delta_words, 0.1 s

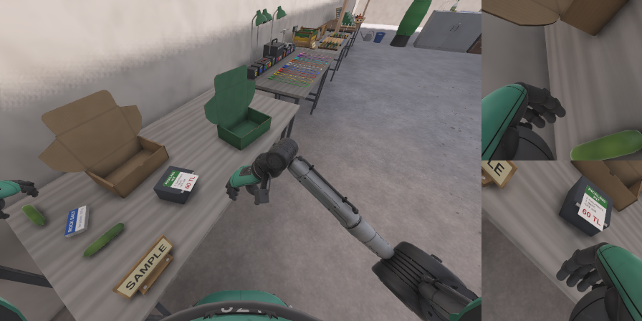R 14 461 279, 13 99 -4, -92 14 35, 58, tips 15 10 124, 21 83 125, 4 83 125, -12 84 122, -27 86 109. L -740 508 286, -40 91 7, -20 -1 -98, 68, tips 15 -5 124, 21 -88 125, 4 -88 125, -13 -89 122, -26 -87 110. Base. Head 0 43. Camera 1377, 0 72 69, 100 0 0

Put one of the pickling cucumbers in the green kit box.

R right 0 open 1t500500500i500500500m500500500r500500500 L down 16 near 1 cw 1 close 7t500494500i500505500m500505500r500505500l499501499 B500500500
